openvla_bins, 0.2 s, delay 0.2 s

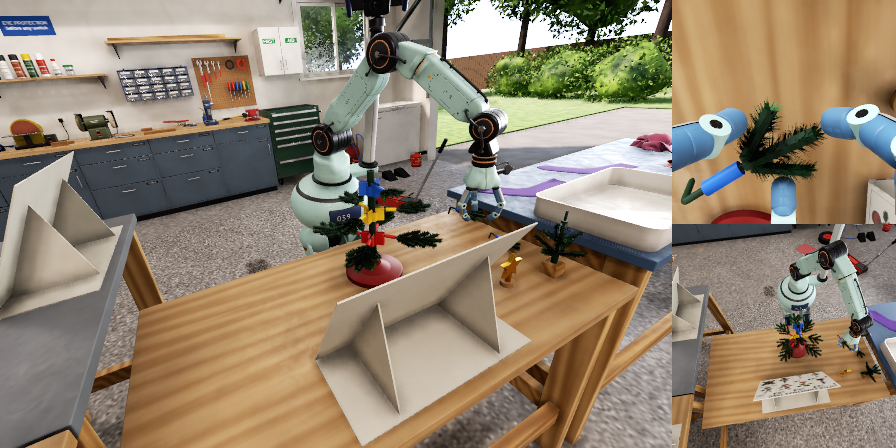R 413 -30 887, 11 87 48, -16 49 -86, 53, tips 0 -35 146, 30 17 146, -30 17 146. Base. Camera 537, -8 -90 -43

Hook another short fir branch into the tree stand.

101 105 127 125 87 100 69 128 128 128 128 128 128 128 128 128 128 128 128
